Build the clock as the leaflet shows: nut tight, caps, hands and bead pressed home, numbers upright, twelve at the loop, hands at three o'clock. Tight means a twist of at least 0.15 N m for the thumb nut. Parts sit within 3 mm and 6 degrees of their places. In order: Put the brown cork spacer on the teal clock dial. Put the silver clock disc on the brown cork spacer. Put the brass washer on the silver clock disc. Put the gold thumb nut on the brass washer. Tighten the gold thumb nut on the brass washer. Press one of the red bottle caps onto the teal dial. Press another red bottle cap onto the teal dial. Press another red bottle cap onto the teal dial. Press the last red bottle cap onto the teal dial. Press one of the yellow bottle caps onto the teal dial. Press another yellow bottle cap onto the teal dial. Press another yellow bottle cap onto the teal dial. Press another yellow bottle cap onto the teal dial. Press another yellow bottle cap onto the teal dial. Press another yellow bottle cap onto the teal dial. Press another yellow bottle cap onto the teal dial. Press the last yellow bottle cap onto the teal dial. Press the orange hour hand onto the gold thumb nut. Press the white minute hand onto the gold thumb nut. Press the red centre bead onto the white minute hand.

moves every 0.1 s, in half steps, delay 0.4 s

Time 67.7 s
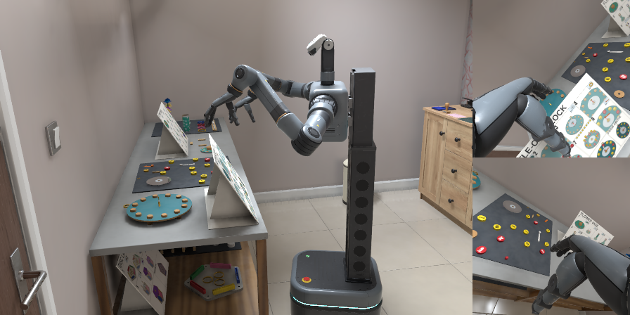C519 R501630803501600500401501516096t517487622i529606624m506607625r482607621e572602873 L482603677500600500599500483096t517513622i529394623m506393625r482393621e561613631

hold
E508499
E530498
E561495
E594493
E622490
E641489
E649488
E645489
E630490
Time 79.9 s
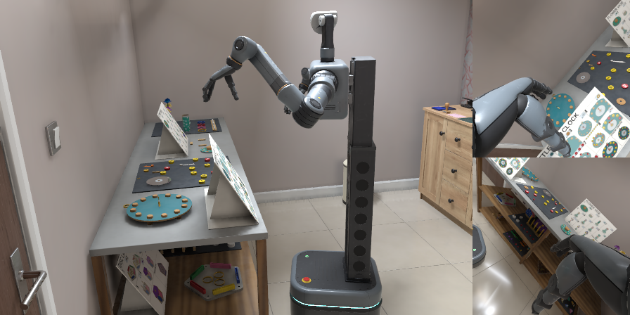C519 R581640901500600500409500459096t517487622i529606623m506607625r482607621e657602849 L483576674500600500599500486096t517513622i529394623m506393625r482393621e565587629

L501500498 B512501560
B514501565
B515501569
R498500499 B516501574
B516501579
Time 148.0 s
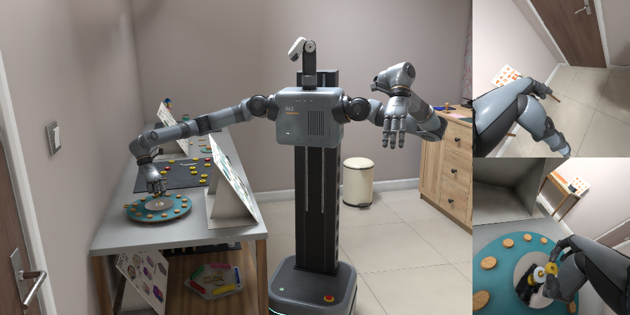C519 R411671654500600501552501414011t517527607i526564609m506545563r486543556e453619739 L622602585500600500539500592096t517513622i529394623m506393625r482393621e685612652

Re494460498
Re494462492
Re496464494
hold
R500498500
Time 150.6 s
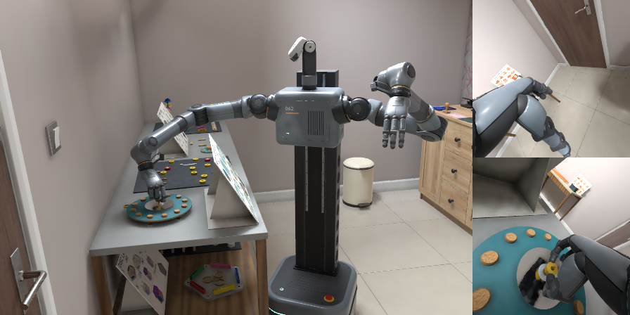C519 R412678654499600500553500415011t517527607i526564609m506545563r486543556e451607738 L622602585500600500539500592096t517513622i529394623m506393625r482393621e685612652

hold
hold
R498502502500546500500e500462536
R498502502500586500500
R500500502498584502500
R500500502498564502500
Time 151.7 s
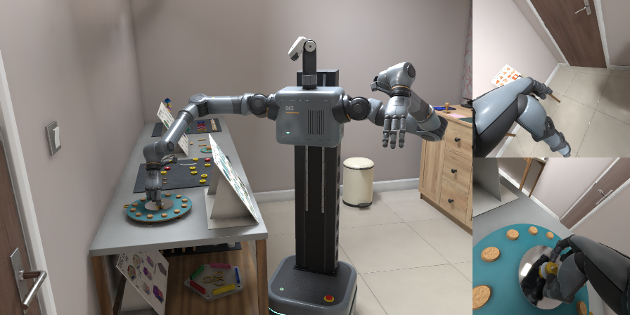C519 R412680655499600501500501400011t517527607i526564609m506545563r486543556e451596748 L622602585500600500538500592096t517513622i529394623m506393625r482393621e685612652

R502500498498554500500
R502500500498568500500e500536508
R500500500498588500500
R500500500498602502500
R500500498500608502500t502504499
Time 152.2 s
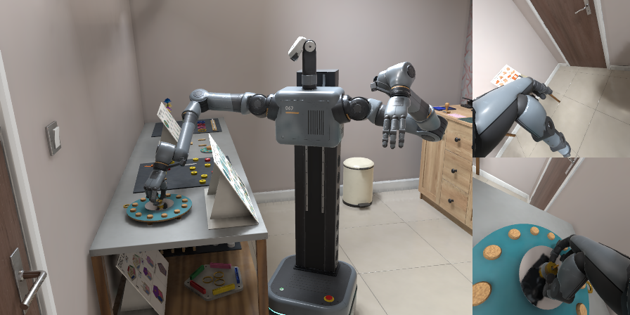C519 R412680655500600501454501411011t517527607i526564609m506545563r486543556e452592752 L622602585500600500539500592096t517513622i529394623m506393625r482393621e685612652

R500498498500586502500t501502499i500497499
R500498498500550500500t500499500i500501500
hold
R500500500502498500500t500498500i500502500
R498500500502466500500t500497500i500502500
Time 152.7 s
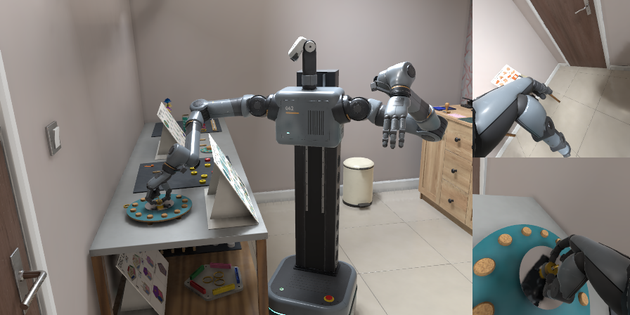C519 R412680655500600500404500471011t516527607i526564609m506545563r486543556e452606749 L622602585500600500539501592096t517513622i529394623m506393625r482393621e685612652

R496500500502430500500t500496500i500503500
R498500502502410500500t500496500
R500500502500402500500
R498500500500410498500t501500500i500502500m500499504r500498504
R498500500500426498500m500498507r500499505e502454502
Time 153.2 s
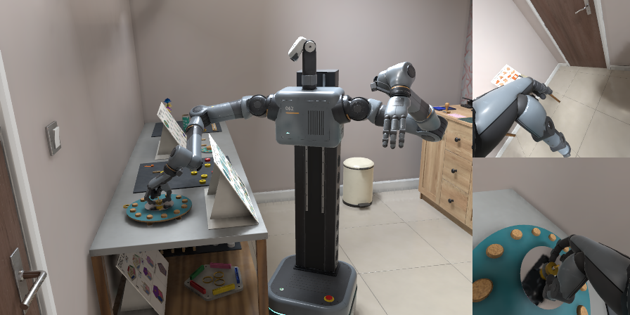C519 R412680654500600501403500475015t516525607i526567609m506545563r486543556e452606749 L622602585500600500538500592096t517513622i529394623m506393625r482393621e685612652

R498498498500436500500m500499508r500499505
R496498500500444500500m500500507r500499506
R498498500500444500500m500500505
R500500502500446500500m500500503r500499504
R502500500502446498500r500499503
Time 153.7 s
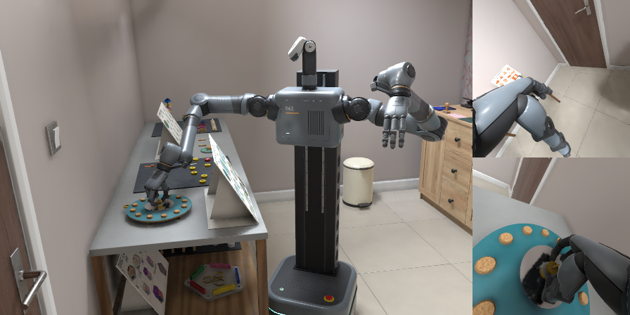C519 R412680655500600501444501417018t517522607i526570609m506544567r487542559e453595753 L622602585500600500539501592096t517513622i529394623m506393625r482393621e685612652

R502500496502436498500e495560486 Le498500500
R504500496500422498500e497586474
R502504504500412498500
R502502500500406500500
R502500498502420500500
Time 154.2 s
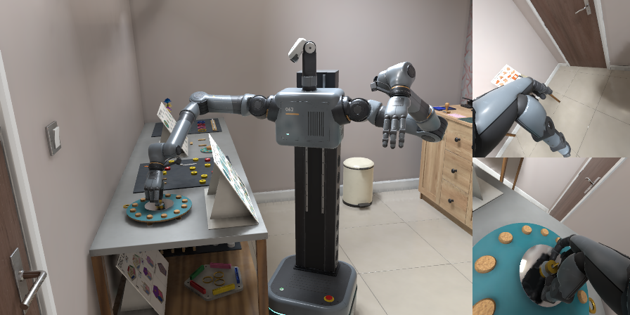C519 R412680654499600501497501400018t517522607i526570609m506544574r487540566e451599748 L622602585500600500538500592096t517513622i529394623m506393625r482393621e685613652

R502498498502456500500
R502498500
R500498502500498502500
hold
R498500500
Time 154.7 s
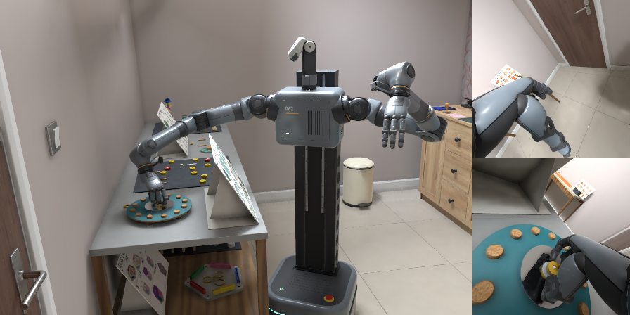C519 R412680654500600499562499421018t517522607i526570609m506544574r487540567e451613735 L622602585500600500539500592096t517513622i529394623m506393625r482393621e685613652

R500500498
R498496496
R496494496502502500500t500505501i499495500
R498496498502508500500
R500500500500514500500t500504500i499495500
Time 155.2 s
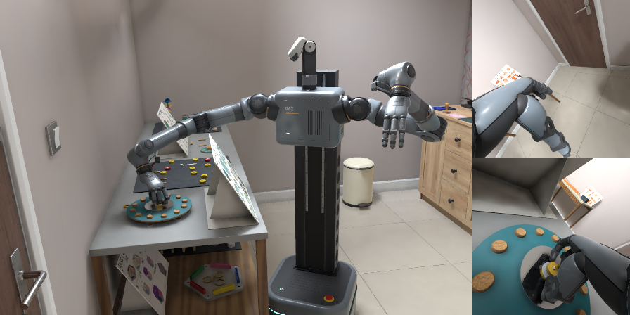C519 R412680654500600499566500425018t517522607i526570609m506544574r487540567e452614733 L622602585500600500539500592096t517513622i529394623m506393625r482393621e685613652

R500500502500514500500t500502500i499495500
R500500502500516500500t501499499i500498499
R498500502500520500500t501501499i500496498m500500498r500501498
R498500502498536500500t501504498i499495497m500500497r500500497
R496500502498566502500
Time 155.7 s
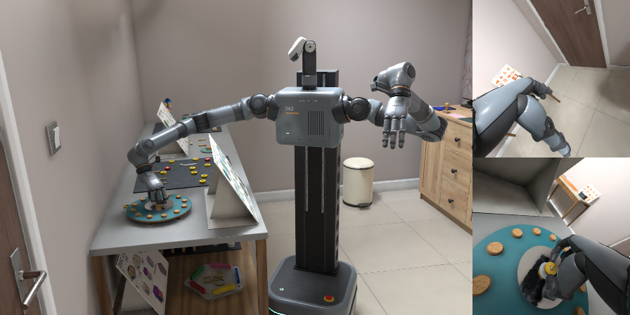C519 R412679653500600500561500421012t517526608i526566609m506544574r487540567e451613735 L622602585500600500539500592096t517513622i529394623m506393625r482393621e685613652

R496498504500582502500t501506499i500493498m500500497r500500497e501434564
R498498504500578500500m500500497r500500497
R498500504498570500500m500500497r500500497
R498500502498564500500t501505498m500500497r500500497
R500500502498560500500m500500497r500500497
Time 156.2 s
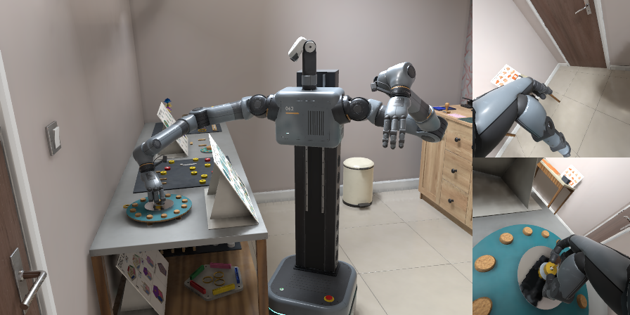C519 R411679653499600500535501406011t517527607i526564609m506544572r487540564e451609744 L622602585500600500538500592096t517513622i529394623m506393625r482393621e685613652

R502502502498558500500e505492518
R502502502498560500500m500500497r500501498e505524522
R502502502498572500500e505550520 Le498502498
R502502504498586500500
R502500504500594500500i500493496m500501498r500501498
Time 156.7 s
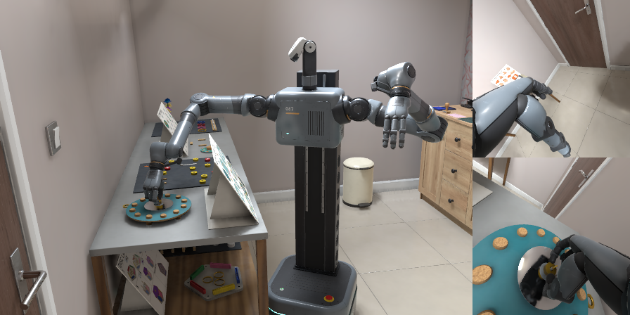C519 R411679654500600501472501404010t517527607i525564610m506544567r487540560e452595752 L622602585500600500538500592096t517513622i529394623m506393625r482393621e685613652

R502500504500596500500t502504499i500494497m500501499r500501499
R502500502500572502500t501502500i500497499
R502500500500540502500t500499500i500501500m500499501r500499501
R500500500500512500500t500499500
R500500500500492500500t500498500i500502500
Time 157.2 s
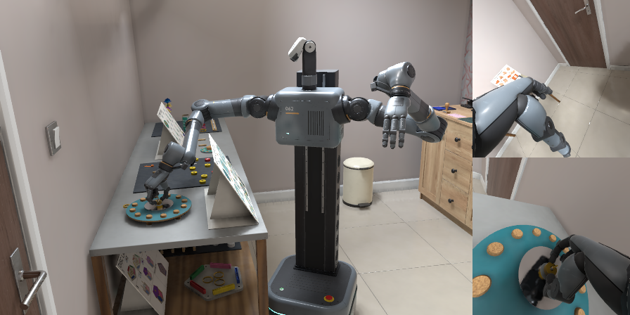C519 R412679655501600501412501452010t516528607i526564610m506544564r487542557e453610752 L622602585500600500539500592096t517513622i529394623m506393625r482393621e685613652

R498500500502456500500t500497500i500502500
R496500500502418500500t500495500i500505500m500500501r500500501
R496500500502406500500t501496500m500500505r500499504
R498500498500414498500t501499500i500503499m500500506r500499506e498436508
R500500498500422498500m500500506r500499506
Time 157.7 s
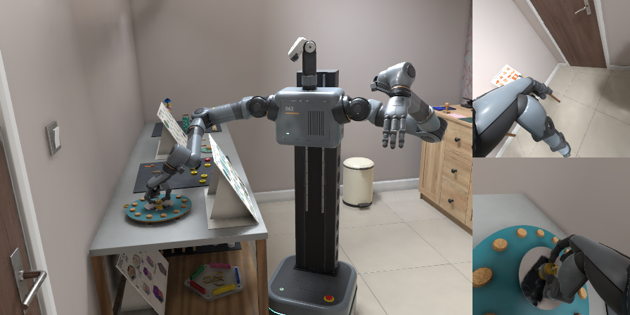C519 R412679655500600500405500469013t516526608i526566610m506544564r487541558e453611752 L622602585500600500539500592096t517513622i529394623m506393625r482393621e685613652

R496498498500430500500m500500506r500500505
R496500498500436500500
R498498498500438500500
R502498498500434498500e495534480
R502498498502428498500r500500501e499572478
